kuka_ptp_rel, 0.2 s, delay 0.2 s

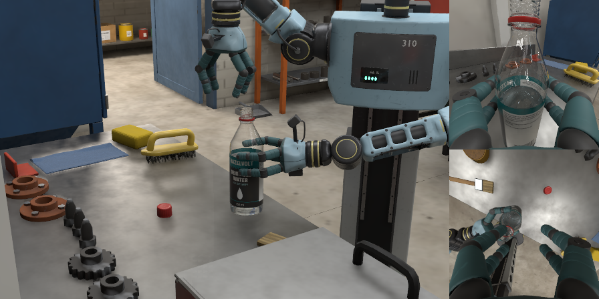R joints -11 133 18 99 -49 86 -58, 435 -354 1169, 1 -1 -100, -23 -97 0, 51, tips 18 -34 131, 19 34 131, -19 34 131, -19 -34 131. L joints 73 -3 -103 72 -138 -12 -56, 428 -308 1011, 7 -99 -11, -100 -7 1, 63, tips 19 36 131, 19 -43 131, -19 -44 131, -19 35 131. Torso joints 720. Camera 1670 -53 1497, -91 -22 -35, -24 97 0

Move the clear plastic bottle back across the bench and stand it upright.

R: PTP_REL {A1 -1.71, A2 -1.49, A3 0.24, A4 2.61, A5 -2.40, A6 -2.29, A7 2.23}
L: PTP_REL {A1 0.04, A2 0.02, A3 0.03, A4 0.07, A5 0.01, A6 0.06, A7 0.01}
L: GRIP(48.2)
